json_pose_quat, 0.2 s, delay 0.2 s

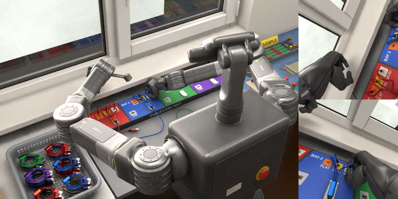R 620 -125 25, 17 26 -95, 98 -12 14, 0, tips 17 40 104, 19 54 106, 7 45 63, -10 43 56, -22 41 51. L 685 86 119, 20 23 -95, -87 49 -7, 5, tips 17 -32 106, 18 -61 108, 7 -43 74, -10 -40 66, -21 -39 59. Base. Camera -482 551 1160, 64 -39 -67, -52 -85 0
{"right": {"position": [0.620, -0.125, 0.025], "rotation": [0.039, -0.734, -0.661, -0.152], "gripper": 0.000, "thumb": [0.017, 0.040, 0.104], "index": [0.019, 0.054, 0.106], "middle": [0.007, 0.045, 0.063], "ring": [-0.010, 0.043, 0.056], "little": [-0.022, 0.041, 0.051]}, "left": {"position": [0.685, 0.086, 0.119], "rotation": [0.148, -0.502, 0.851, 0.048], "gripper": 0.005, "thumb": [0.017, -0.032, 0.106], "index": [0.018, -0.061, 0.108], "middle": [0.007, -0.043, 0.074], "ring": [-0.010, -0.040, 0.066], "little": [-0.021, -0.039, 0.059]}, "base": [0.000, 0.000, 0.000]}

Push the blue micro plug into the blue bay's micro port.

{"right": {"position": [0.617, -0.128, 0.006], "rotation": [0.040, -0.735, -0.660, -0.147], "thumb": [0.022, 0.066, 0.085], "index": [0.025, 0.028, 0.086], "ring": [-0.011, 0.043, 0.056], "little": [-0.021, 0.041, 0.051]}, "left": {"rotation": [0.147, -0.502, 0.851, 0.049], "thumb": [0.018, -0.032, 0.106], "middle": [0.007, -0.044, 0.074]}}
